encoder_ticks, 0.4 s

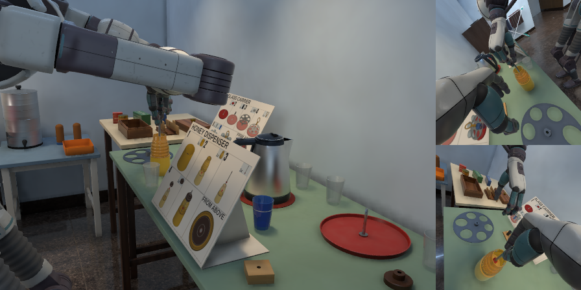R joints 98 -4 -93 105 43 -70 61, 463 403 221, 2 4 -100, 59 80 5, 0, tips 22 46 153, 25 69 155, 9 56 80. L joints 26 102 -30 97 142 -61 -94, 490 595 229, 1 0 -100, -25 97 0, 74, tips 21 -11 153, 30 -105 155, 5 -106 155. Torso joints 496. Base. Camera 274 -1059 534, 27 92 -27, 96 -28 2
3159,2001,991,3237,2535,1257,2747,0,22,46,153,25,69,155,9,56,80,2347,3213,1711,3152,3662,1355,978,74,21,-11,153,30,-105,155,5,-106,155,496,0,0,2048

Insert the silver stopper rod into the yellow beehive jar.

3150,2002,985,3235,2525,1262,2748,0,24,51,152,26,64,153,8,56,79,2344,3210,1713,3151,3659,1355,979,74,21,-11,153,30,-105,155,5,-106,155,498,0,0,2048
